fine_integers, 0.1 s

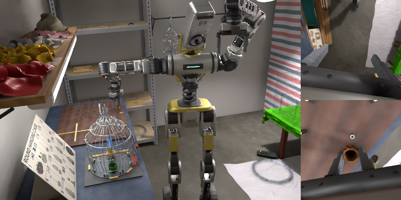R -185 -515 32, 0 0 -100, -82 57 0, 36. L 378 135 532, 0 0 -100, 0 100 0, 110. Base. Camera 1556 -231 791, -92 -2 -38, 0 100 -6
-18511,-51457,3174,-14578,27801,-25,3627,37770,13529,53158,3,31413,-5,11000,0,0,0

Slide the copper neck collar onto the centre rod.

-17147,-51389,5739,-15252,27452,-15,3335,37782,13541,53155,4,31413,-7,11000,-5,-1,1
